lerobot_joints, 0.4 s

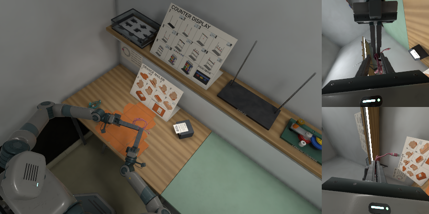R joints 47 35 -85 116 -75 -64 19, 636 -48 1142, 81 32 49, 46 18 -87, 5. L joints 51 41 -63 114 91 -11 40, 625 -22 1147, 38 -93 0, 37 14 -92, 38. Torso joints 790. Base. Camera 148 -442 2308, 49 29 -82, 63 -77 11
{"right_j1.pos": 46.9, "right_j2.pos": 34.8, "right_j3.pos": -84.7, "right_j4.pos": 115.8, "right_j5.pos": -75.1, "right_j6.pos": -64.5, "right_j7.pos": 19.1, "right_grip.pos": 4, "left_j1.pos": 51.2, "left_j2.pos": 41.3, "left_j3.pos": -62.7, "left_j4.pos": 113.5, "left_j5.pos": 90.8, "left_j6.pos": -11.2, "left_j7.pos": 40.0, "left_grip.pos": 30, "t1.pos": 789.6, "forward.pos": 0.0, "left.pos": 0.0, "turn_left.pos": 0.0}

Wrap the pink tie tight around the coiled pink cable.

{"right_j1.pos": 46.9, "right_j2.pos": 34.8, "right_j3.pos": -84.7, "right_j4.pos": 115.7, "right_j5.pos": -75.3, "right_j6.pos": -64.5, "right_j7.pos": 19.3, "right_grip.pos": 0, "left_j1.pos": 51.0, "left_j2.pos": 41.3, "left_j3.pos": -62.6, "left_j4.pos": 113.5, "left_j5.pos": 90.8, "left_j6.pos": -11.3, "left_j7.pos": 38.2, "left_grip.pos": 30, "t1.pos": 789.6, "forward.pos": 0.0, "left.pos": 0.2, "turn_left.pos": 0.0}
